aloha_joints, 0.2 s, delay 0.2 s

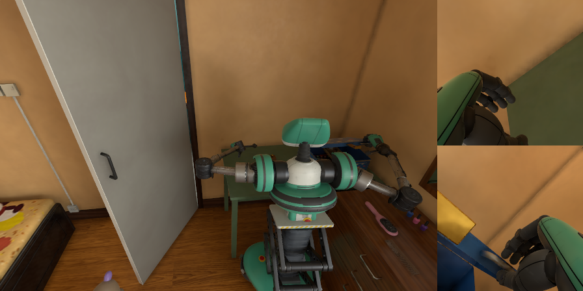R joints 125 129 -102 115 113 -17 -41, 454 -576 255, 73 -14 -67, 68 7 73, 15, tips 15 30 125, 21 60 125, 4 60 125, -12 61 121, -28 62 110. L joints 96 84 -88 131 38 -58 68, 536 283 137, 27 2 -96, -96 -8 -27, 48, tips 15 -15 124, 21 -78 126, 4 -78 125, -12 -79 122, -27 -81 109. Torso joints 159. Base. Camera -813 421 1080, 84 0 -54, -1 -100 -3
[1.674, 1.458, -1.534, 2.288, 0.657, -1.018, 1.190, 0.50, 0.015, -0.015, 0.124, 0.021, -0.078, 0.126, 0.004, -0.078, 0.125, -0.012, -0.079, 0.122, -0.027, -0.081, 0.109, 2.180, 2.247, -1.789, 2.001, 1.973, -0.302, -0.718, 0.16, 0.015, 0.030, 0.125, 0.021, 0.060, 0.125, 0.004, 0.060, 0.125, -0.012, 0.061, 0.121, -0.028, 0.062, 0.110, 0.159, 0.000, 0.000, 0.000]

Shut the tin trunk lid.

[1.673, 1.457, -1.535, 2.287, 0.656, -1.017, 1.191, 0.50, 0.015, -0.015, 0.124, 0.021, -0.078, 0.126, 0.004, -0.079, 0.125, -0.012, -0.079, 0.122, -0.027, -0.081, 0.109, 2.402, 2.433, -2.014, 1.992, 2.070, -0.394, -1.040, 0.01, 0.015, 0.036, 0.124, 0.021, 0.060, 0.125, 0.004, 0.060, 0.125, -0.013, 0.061, 0.122, -0.028, 0.062, 0.110, 0.159, 0.000, 0.000, 0.000]
